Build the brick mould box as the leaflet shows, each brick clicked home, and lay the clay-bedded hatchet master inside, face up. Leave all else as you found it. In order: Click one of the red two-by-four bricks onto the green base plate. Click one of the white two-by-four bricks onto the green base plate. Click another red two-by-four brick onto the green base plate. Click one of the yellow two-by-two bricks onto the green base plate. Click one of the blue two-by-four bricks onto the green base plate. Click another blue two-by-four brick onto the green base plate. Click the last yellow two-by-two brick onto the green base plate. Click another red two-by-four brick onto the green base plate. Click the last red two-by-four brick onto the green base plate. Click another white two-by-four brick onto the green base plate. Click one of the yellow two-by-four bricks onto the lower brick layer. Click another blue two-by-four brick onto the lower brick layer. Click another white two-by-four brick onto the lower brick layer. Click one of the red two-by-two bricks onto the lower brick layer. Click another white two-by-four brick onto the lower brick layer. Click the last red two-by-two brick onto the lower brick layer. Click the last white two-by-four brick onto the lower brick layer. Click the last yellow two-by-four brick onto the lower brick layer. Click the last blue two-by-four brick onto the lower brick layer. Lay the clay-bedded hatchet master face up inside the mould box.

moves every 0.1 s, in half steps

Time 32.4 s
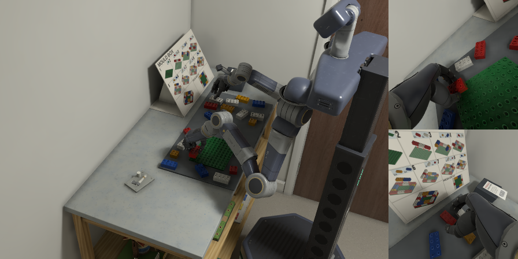C538 R534794695459591494494504600038t515520625i524574626m507574625r490540566l479539560e626786665 L510807606500600500592500461025t516474624i524433625m506433625r490457556l478458551e570783530

R488520515500522471500e439464521 L503508501
R487520513498522472500 L503504501
R488520515498524472500 Lt501471490
R488522515500524471500
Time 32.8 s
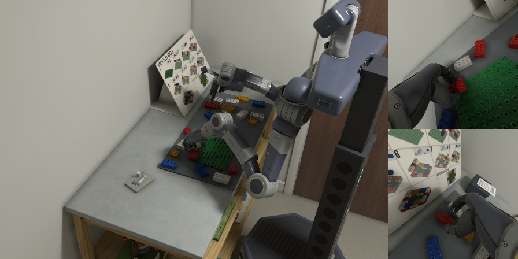C538 R531799699480598499513504599038t515520625i524574626m507574625r490540566l479539560e613778668 L510808606500600500592500461026t515474624i524433625m506433625r490457556l478458551e571783530

R489522512500524471500
R491522508498522472500
R494520506498518479500
R498516504500512486500
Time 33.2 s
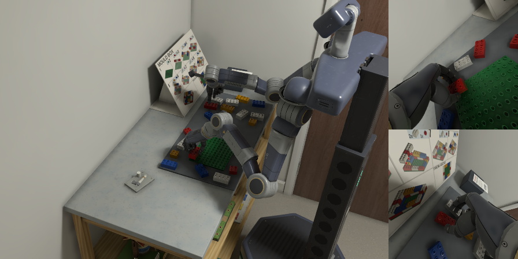C538 R530804701498600500529501596038t515520625i524574626m507574625r490540566l479539560e601768668 L510808606500600500592500461026t515474624i524433625m506433625r490457556l478458551e571783531

R501514502500506493500
R503514501499502498500
R503510501
R503506501
